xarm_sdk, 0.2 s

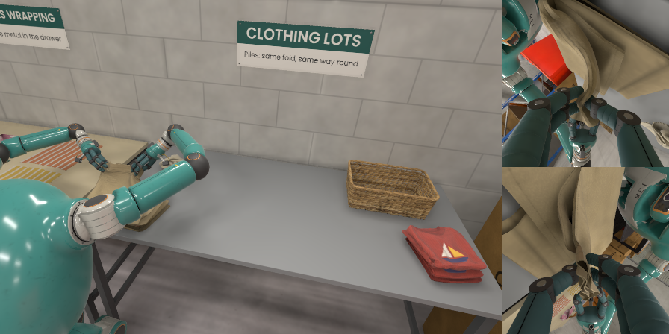R 484 -84 145, -50 59 -64, -77 3 64, 0, tips 0 -8 146, 12 8 147, -12 8 148. L 480 67 139, -39 -80 -45, 77 -2 -63, 0, tips 0 4 144, 12 -10 147, -12 -11 146. Base. Camera -439 -762 828, 84 17 -52, 22 -97 4
right.set_servo_cartesian([483.8, -83.7, 144.7, 134.9, 25.9, -116.0])
right.set_gripper_position(0)
right.move_thumb(0.0, -7.8, 146.5)
right.move_index(11.5, 7.8, 147.3)
right.move_middle(-11.5, 8.1, 147.9)
left.set_servo_cartesian([479.6, 67.2, 138.5, -125.5, 39.0, 129.9])
left.set_gripper_position(0)
left.move_thumb(0.0, 4.0, 144.3)
left.move_index(11.5, -10.4, 147.2)
left.move_middle(-11.5, -11.1, 146.1)
base.move(0.0, 0.0, 0.0)

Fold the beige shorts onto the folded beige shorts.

right.set_servo_cartesian([498.8, -83.0, 123.9, 131.6, 25.2, -117.9])
right.move_thumb(0.0, 21.2, 128.5)
right.move_index(11.5, -14.7, 135.1)
right.move_middle(-11.5, -15.4, 135.3)
left.set_servo_cartesian([494.4, 68.1, 119.8, -122.2, 36.8, 132.0])
left.move_thumb(0.0, -19.1, 129.9)
left.move_index(11.5, 11.7, 136.3)
left.move_middle(-11.5, 8.5, 136.8)
base.move(0.0, -0.1, 0.0)
